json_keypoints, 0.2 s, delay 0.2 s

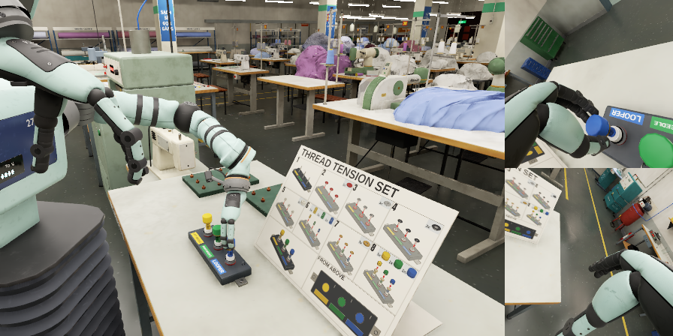R 467 -309 1225, 0 0 -100, 100 0 0, 81, tips 13 -10 103, 18 89 104, 3 90 105. L 505 89 884, 1 -1 -100, -8 100 -1, 28, tips 13 -19 105, 21 -59 106, 5 -60 106. Base. Camera 664 -575 1336, -14 92 -37, 99 15 -1
{"right": {"points": [467.1, -309.5, 1344.9, 416.8, -309.2, 1224.9, 517.4, -309.1, 1224.9], "thumb": [12.6, -10.3, 103.3], "index": [17.8, 89.0, 104.3], "middle": [3.4, 89.6, 105.3]}, "left": {"points": [504.3, 90.8, 1004.0, 502.9, 113.2, 883.7, 506.9, 65.3, 884.3], "thumb": [13.2, -19.0, 104.6], "index": [20.8, -59.4, 105.8], "middle": [5.4, -59.9, 105.9]}, "base": [0.0, 0.0, 0.000]}

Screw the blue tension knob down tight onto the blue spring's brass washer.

{"right": {"points": [467.4, -310.2, 1344.5, 417.2, -309.9, 1224.5, 517.8, -309.8, 1224.6]}, "left": {"points": [501.0, 89.8, 1002.7, 484.6, 103.9, 882.2, 520.8, 72.2, 883.2], "thumb": [12.2, -19.1, 104.6], "index": [19.8, -59.7, 105.8], "middle": [5.4, -60.1, 105.8]}, "base": [0.0, -0.1, 0.000]}
